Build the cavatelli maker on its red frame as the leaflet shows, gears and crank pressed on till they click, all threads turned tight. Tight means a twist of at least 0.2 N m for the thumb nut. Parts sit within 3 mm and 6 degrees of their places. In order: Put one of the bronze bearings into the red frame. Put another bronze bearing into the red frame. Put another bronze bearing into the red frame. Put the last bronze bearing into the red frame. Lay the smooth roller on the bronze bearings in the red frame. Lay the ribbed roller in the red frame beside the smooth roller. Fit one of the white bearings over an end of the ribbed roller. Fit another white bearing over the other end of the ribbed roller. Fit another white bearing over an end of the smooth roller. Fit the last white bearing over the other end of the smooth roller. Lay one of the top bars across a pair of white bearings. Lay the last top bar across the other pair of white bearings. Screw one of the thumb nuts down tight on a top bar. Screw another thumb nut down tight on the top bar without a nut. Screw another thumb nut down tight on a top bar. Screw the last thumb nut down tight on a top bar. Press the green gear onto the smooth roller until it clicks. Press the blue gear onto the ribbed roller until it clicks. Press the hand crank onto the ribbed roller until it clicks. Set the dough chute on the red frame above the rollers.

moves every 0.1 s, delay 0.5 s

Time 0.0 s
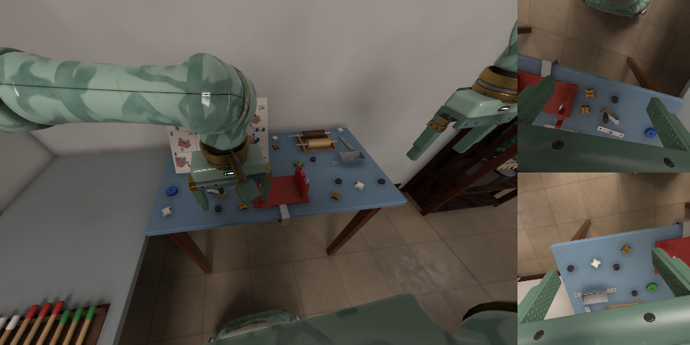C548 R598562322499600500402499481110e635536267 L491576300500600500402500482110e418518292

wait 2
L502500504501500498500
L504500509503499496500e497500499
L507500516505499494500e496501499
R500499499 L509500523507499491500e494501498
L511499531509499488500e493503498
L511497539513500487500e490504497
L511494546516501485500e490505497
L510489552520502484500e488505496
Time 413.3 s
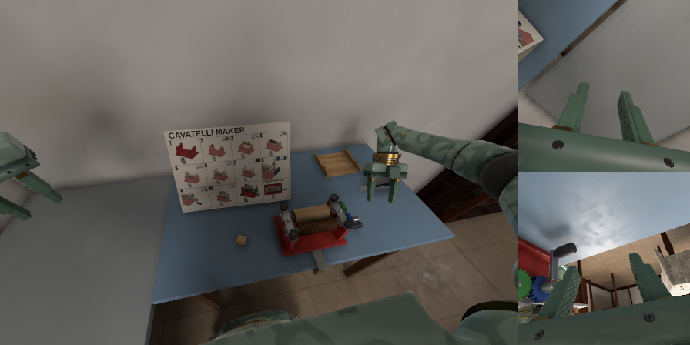C548 R605623330501578437600500502060e614554298 L401569295500600500433500425036e366521231

R511499520510468508500
R511499520510467509500
R511498520509466510500
R510498520508465512500
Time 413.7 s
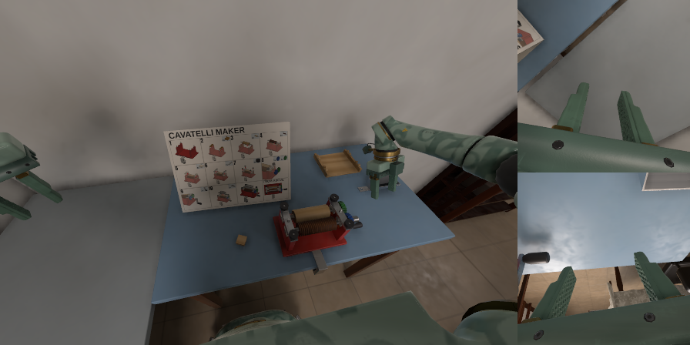C548 R611623338521588457589500545071e617550296 L401569294500600500433500425036e366521231

R510499520506465513500
R510499520505465513500
R510500519503467512500
R509503517501470511500
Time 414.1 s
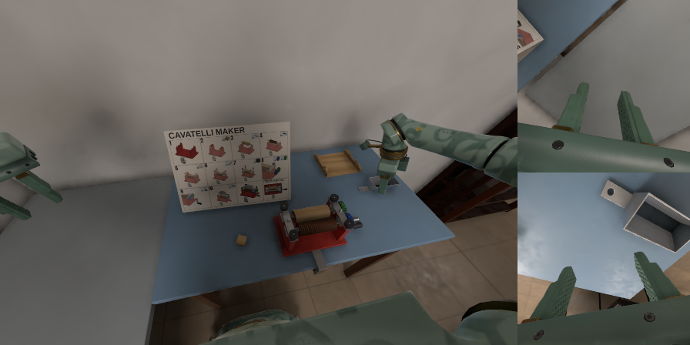C548 R616623347525595482558501582071e622548291 L401569294500600500433500425036e366521231

R506512512500479508500
R504518508500488504500
R502513503500495502500
R500505500
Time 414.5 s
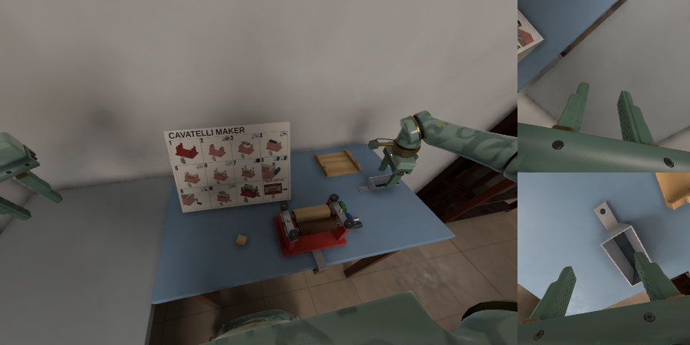C548 R620622355510599498510501600071e625547287 L401569294500600500433500425036e366521231

hold
hold
hold
hold
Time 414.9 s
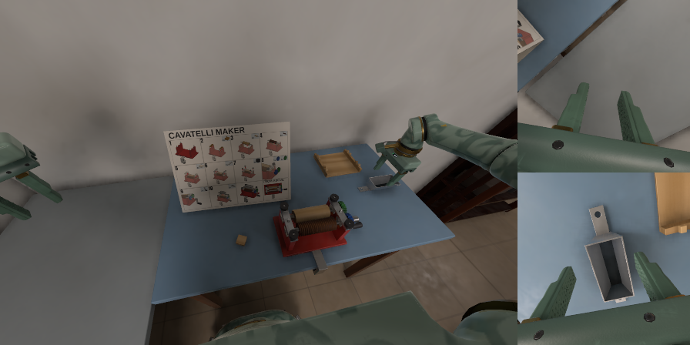C548 R622628360500600499483501599071e621550290 L401569294500600500433500425036e366521231

R500499500
hold
hold
R500500500
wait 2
R500515501500499499500
R501530502501498499500
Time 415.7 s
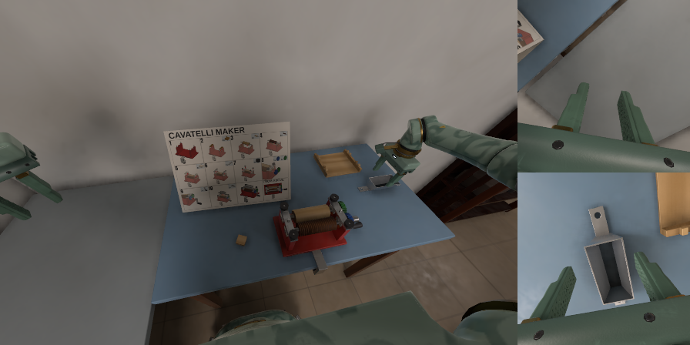C548 R622628360499600499483500598071e621551291 L401569294500600500433500425036e366521231

R501529502
R501519501
R500509500500500500500
R499504499500500500460
R500501499500500500460
R501500500500500500460
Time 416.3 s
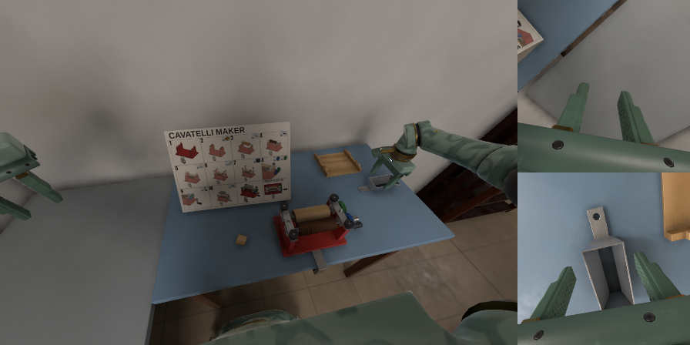C548 R623635361500600500481500598071e619554293 L401569295500600500433500425036e366521231

R501500500500500500490
R500500500500500500490
R500500499500500500490
R499498500
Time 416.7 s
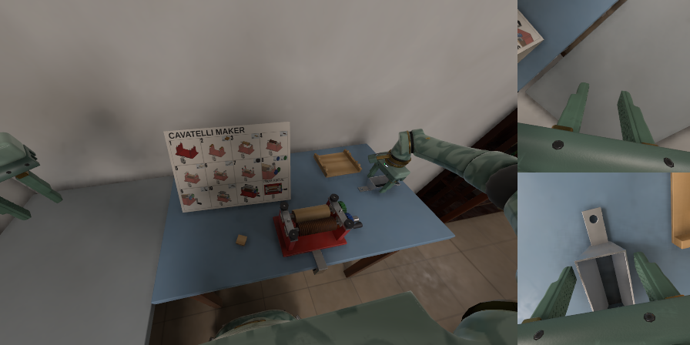C548 R622640361500600500481500598057e617557294 L401569294500600500433500425036e366521231

R495486503
R488472507
R470468507
R452470504
R442473496
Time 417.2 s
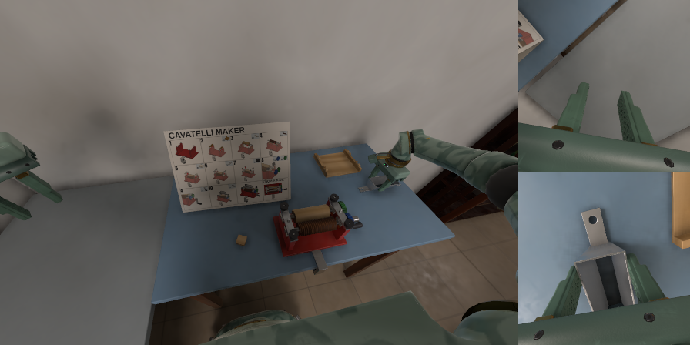C548 R623640361500600500481500598053e617557294 L401569294500600500433500425036e366521231

R441476489499500501500
R442478483
R442479480
R442479476
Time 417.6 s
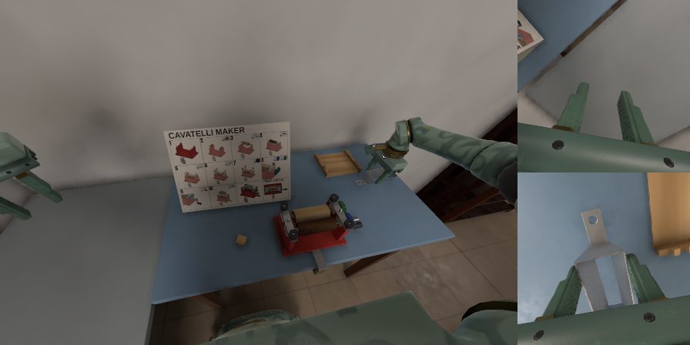C548 R613630363500600500481500598053e618553294 L401569295500600500433500425036e366521231

R443479474
R445480472
R445481469499501501500
R447481467
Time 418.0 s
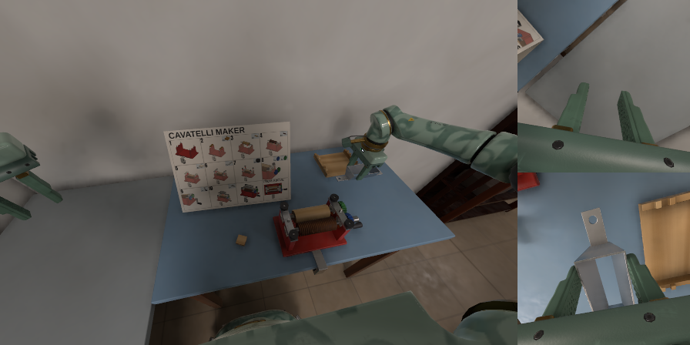C548 R589620359500600500481500598053e619549294 L401569294500600500433500425036e366521231

R447482464
R450484461
R453486459
R460490458
